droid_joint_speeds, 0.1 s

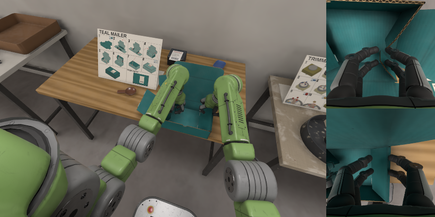R joints -15 1 76 25 32 -104 135, 612 -58 872, 28 7 -96, 5 -100 -6, 35, tips 18 -26 147, 18 26 146, -18 26 138, -18 -26 147. L joints -9 9 55 42 45 -128 -33, 585 118 841, 7 0 -100, -4 100 0, 13, tips 18 17 147, 18 -12 144, -18 -12 145, -18 18 147. Torso joints 663. Base. Camera 96 22 1502, 57 19 -80, 31 -95 0

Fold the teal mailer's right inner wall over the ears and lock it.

[-0.02, 0.08, 0.49, 0.03, -0.04, -0.46, 0.16, 0.69, 0.000, -0.010, 0.000, 0.000, 0.009, 0.003, 0.000, 0.007, 0.019, 0.000, -0.013, 0.004, -0.01, 0.06, -0.49, 0.09, -0.36, 0.58, -0.34, 0.76, 0.000, 0.000, 0.000, 0.000, 0.000, 0.000, 0.000, 0.000, 0.000, 0.000, 0.000, 0.000, 0.001, 0.000, 0.000, 0.00]
